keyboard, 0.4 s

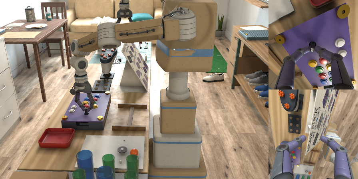R -62 418 1685, 0 100 0, 100 0 9, 38, tips 0 -27 146, 0 27 147. L -251 665 1205, 4 100 -1, -92 4 38, 9, tips 0 11 146, 0 -15 146. Base. Camera 749, -1 43 90, 100 2 0

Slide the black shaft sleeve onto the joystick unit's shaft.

L> f1 s1 x9
